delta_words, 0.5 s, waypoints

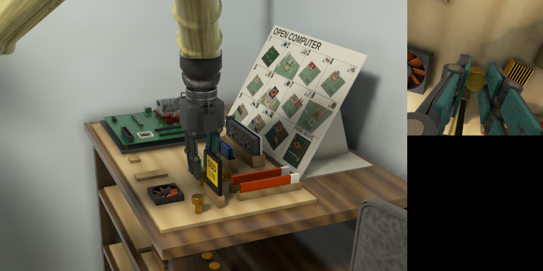R -8 491 1139, 0 100 0, 93 0 37, 21. Camera 544, 0 35 94, 100 1 0

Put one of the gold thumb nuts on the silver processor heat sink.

R left 19 up 37 away 76 ccw 25 close 21
